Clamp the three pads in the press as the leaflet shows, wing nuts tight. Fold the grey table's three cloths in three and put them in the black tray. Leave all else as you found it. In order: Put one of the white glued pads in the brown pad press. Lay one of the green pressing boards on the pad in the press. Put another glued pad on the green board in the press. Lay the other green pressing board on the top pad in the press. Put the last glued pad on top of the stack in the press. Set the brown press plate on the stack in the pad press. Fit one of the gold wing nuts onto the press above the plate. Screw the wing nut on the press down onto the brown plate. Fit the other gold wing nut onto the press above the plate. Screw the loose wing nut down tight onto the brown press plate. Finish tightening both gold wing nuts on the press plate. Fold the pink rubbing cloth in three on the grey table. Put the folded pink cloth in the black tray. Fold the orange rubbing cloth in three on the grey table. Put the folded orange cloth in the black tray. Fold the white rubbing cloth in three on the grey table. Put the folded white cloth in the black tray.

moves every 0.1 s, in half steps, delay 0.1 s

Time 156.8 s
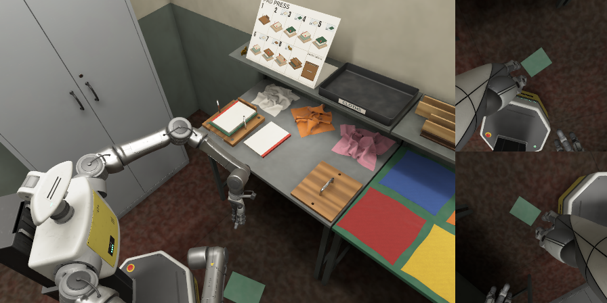C550 R451824384539547579474588461021t530604601i528655604m506628633r481656605e438750277 L460823407462547420482412456021t530395601i529345604m506372633r482346609e410745487

R500542500e502546502 L498542500e503548496
R498546500e502548502 L498544500e503550496
R498546500e500550502 L498546500e503552496
R498548500e500552502 L498548500e501554496
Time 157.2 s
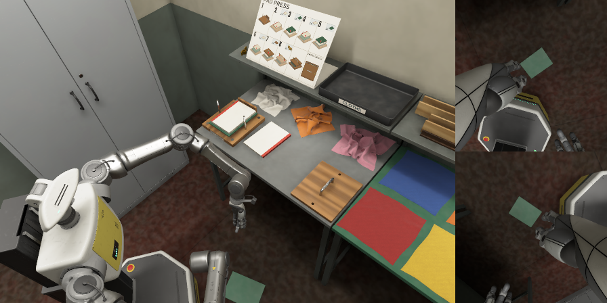C550 R451833384539547579474588461021t530604601i528655604m506628633r481656605e438760278 L460833407462547420482412456021t530395601i529345604m506372633r482346609e410754487

R498544500e500548502 L498544500e501552496
R498540500e502544502 L498540500e501546496
R498538500e502544502 L498538500e503546496
R498542500e502546502 L498542502e503548496
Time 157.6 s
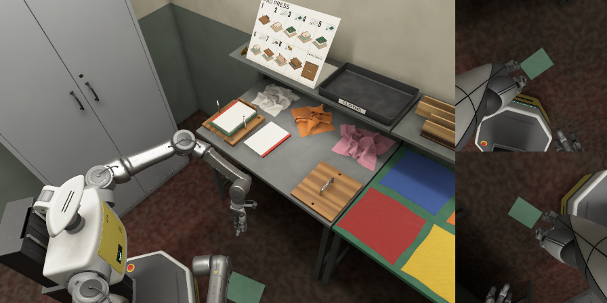C550 R451842384539547579474588461021t530604601i528655604m506628633r481656605e438769277 L460842407462547420482412456021t530395601i529345604m506372633r482346609e410763487

R498548502e501550504 L498548502e501552496
R498546502e501548504 L498546500e501550496
R498544500e500548502 L498542500e503550496
R498542500e500546502 L498542500e503550496
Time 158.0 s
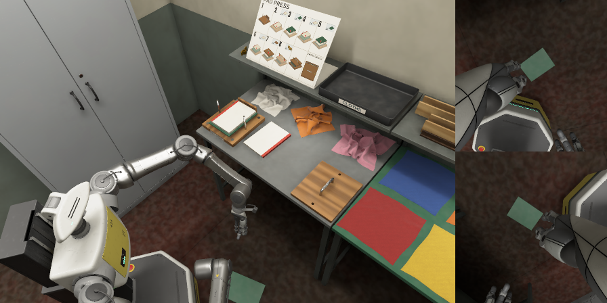C550 R451852384539547579474588461021t530604601i528655604m506628633r481656605e438778278 L460852407462547420482412456021t530395601i529345604m506372633r482346609e410773487

R498538500e500544502 L498540500e503546496
R498540500e502544502 L498540500e503546496
R498544500e502548502 L498542500e503550496
R498546500e502548502 L498544500e503552496
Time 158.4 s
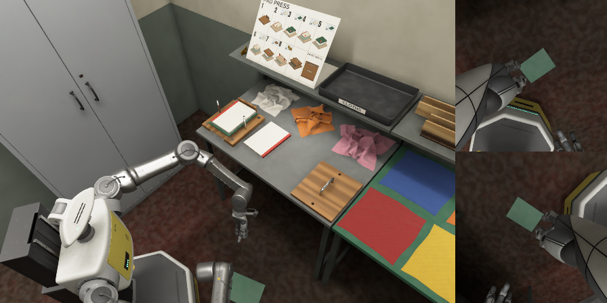C550 R451861384539547579474588461021t530604601i528655604m506628633r481656605e438787278 L460861407462547420482412456021t530395601i529345604m506372633r482346609e410782487

R500544500e500548502 L498546500e503552496
R498544500e500548502 L498544500e503550496
R498544500e500548502 L500544500e503550496
R498544500e502548502 L500544500e503550496
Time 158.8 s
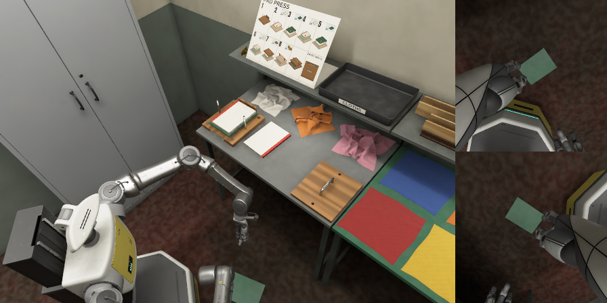C550 R451871384539547579474588461021t530604601i528655604m506628633r481656605e438797278 L460870407462547420482412456021t530395601i529345604m506372633r482346609e410792487

R500542500e502548502 L498542500e500550498
R498538500e502544502 L498536500e500546498
R498530500e502538502 L498530500e500540498
R498522500e502528502 L498522500e501530496
